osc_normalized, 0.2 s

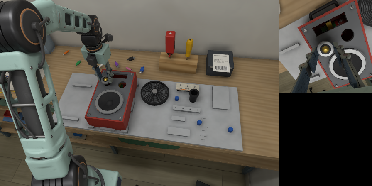R 498 56 149, 0 1 -100, -19 -98 -1, 42. Base. Camera -47 -259 862, 55 17 -82, 17 -98 -9

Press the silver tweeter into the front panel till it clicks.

[0.001, -0.001, -0.028, -0.005, 0.003, 0.000, 0.51, 0.000, 0.000, 0.000]
